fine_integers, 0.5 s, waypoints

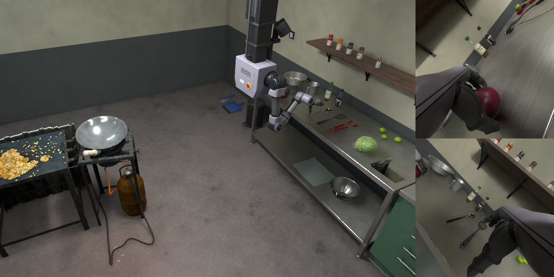R 458 -262 297, 34 1 -94, 91 25 33, 96, tips 15 -9 124, 26 102 125, 5 102 125, -16 102 122, -39 99 105. L 634 266 135, 34 2 -94, -81 52 -28, 77, tips 15 0 124, 25 -93 126, 5 -92 125, -15 -92 122, -36 -86 110. Base. Camera -1427 -1698 1595, 41 69 -59, 86 -51 1
45833,-26222,29662,17461,22597,3100,9569,1534,-868,12414,2553,10164,12540,500,10238,12531,-1572,10198,12154,-3913,9934,10460,63353,26572,13473,-13922,24527,-2160,7748,1503,-44,12422,2474,-9337,12558,500,-9249,12513,-1484,-9220,12156,-3615,-8558,10962,0,0,0

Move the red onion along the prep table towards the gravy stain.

45829,-26197,29677,17462,22598,3096,9600,1524,-871,12419,2517,10078,12546,500,10281,12516,-1547,10216,12151,-3921,10012,10471,63375,26583,13451,-13922,24527,-2158,4896,1540,-1663,12422,2403,-8335,12560,500,-8518,12487,-1408,-8277,12158,-3533,-8269,10954,3,-1,0
